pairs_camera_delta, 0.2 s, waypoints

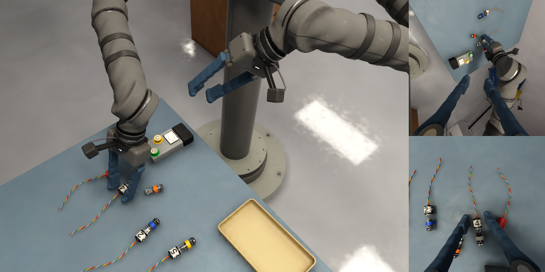R -203 130 864, -25 78 57, -74 -53 40, 36. L -2 -96 756, -68 38 62, -72 -20 -67, 36. Camera 786, 0 -60 -80

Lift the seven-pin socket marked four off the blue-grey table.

R: position x=+0 y=+2 z=+3 rotation rx=-0.1 ry=+0.0 rz=+0.0 grip=-10 | L: position x=+0 y=+0 z=+0 rotation rx=-0.4 ry=+0.6 rz=-0.2
